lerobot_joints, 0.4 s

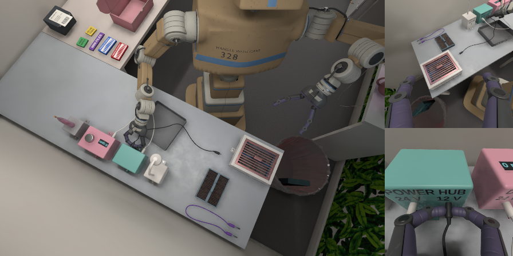R joints -14 34 9 111 -3 -58 138, 416 -535 36, 66 -41 -63, -54 -84 0, 7, tips 0 -12 129, 0 11 130. L joints 115 57 -83 138 -62 4 -148, 372 155 309, 43 -53 -73, -83 -55 -9, 126, tips 0 75 146, 0 -74 147. Torso joints 502. Base. Camera 608 -254 1087, -25 3 -97, 4 100 2
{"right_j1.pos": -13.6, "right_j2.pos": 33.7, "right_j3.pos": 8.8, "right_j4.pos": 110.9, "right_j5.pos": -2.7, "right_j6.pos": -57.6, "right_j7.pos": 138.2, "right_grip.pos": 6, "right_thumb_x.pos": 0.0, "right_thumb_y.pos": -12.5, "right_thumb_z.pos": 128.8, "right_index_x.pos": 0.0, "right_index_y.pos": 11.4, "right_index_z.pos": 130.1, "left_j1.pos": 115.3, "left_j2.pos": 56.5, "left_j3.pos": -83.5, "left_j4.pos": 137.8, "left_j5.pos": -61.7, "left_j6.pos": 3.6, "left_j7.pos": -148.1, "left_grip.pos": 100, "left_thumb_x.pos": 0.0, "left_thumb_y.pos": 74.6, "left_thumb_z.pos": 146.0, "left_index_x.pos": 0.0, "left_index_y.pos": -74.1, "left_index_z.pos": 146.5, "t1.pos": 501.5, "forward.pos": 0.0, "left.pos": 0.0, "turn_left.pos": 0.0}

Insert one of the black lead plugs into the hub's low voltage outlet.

{"right_j1.pos": -13.3, "right_j2.pos": 33.7, "right_j3.pos": 8.7, "right_j4.pos": 110.8, "right_j5.pos": -2.6, "right_j6.pos": -57.7, "right_j7.pos": 138.1, "right_grip.pos": 12, "right_thumb_x.pos": 0.0, "right_thumb_y.pos": -16.1, "right_thumb_z.pos": 128.7, "right_index_x.pos": 0.0, "right_index_y.pos": 14.7, "right_index_z.pos": 130.0, "left_j1.pos": 115.4, "left_j2.pos": 56.6, "left_j3.pos": -83.4, "left_j4.pos": 138.1, "left_j5.pos": -61.7, "left_j6.pos": 3.6, "left_j7.pos": -147.8, "left_grip.pos": 100, "left_thumb_x.pos": 0.0, "left_thumb_y.pos": 74.6, "left_thumb_z.pos": 146.0, "left_index_x.pos": 0.0, "left_index_y.pos": -74.1, "left_index_z.pos": 146.5, "t1.pos": 501.5, "forward.pos": -0.1, "left.pos": 0.1, "turn_left.pos": 0.0}
